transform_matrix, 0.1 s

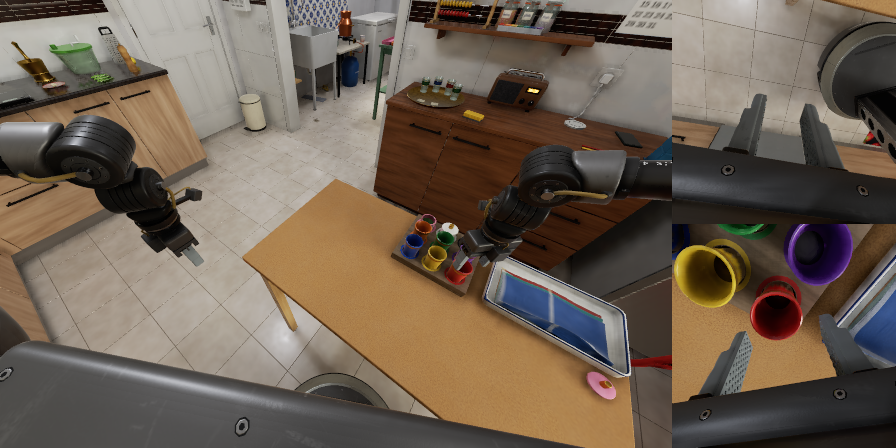R 488 -294 114, 0 0 -100, 29 -96 0, 65. L 367 404 167, 0 -1 -100, -49 -87 1, 34. Base. Camera 128 13 632, 64 10 -76, 15 -99 0
right matrix: 0.956 0.292 -0.002 0.488 0.292 -0.956 -0.004 -0.294 -0.003 0.003 -1.000 0.114; gripper: 0.065
left matrix: 0.869 -0.495 -0.003 0.367 -0.495 -0.869 -0.006 0.404 0.000 0.007 -1.000 0.167; gripper: 0.034
base: 0.000 0.000 0.000

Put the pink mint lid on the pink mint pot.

right matrix: 0.956 0.292 -0.002 0.463 0.292 -0.956 -0.002 -0.326 -0.003 0.002 -1.000 0.112; gripper: 0.062
left matrix: 0.869 -0.495 -0.004 0.367 -0.495 -0.869 -0.005 0.403 -0.001 0.007 -1.000 0.167
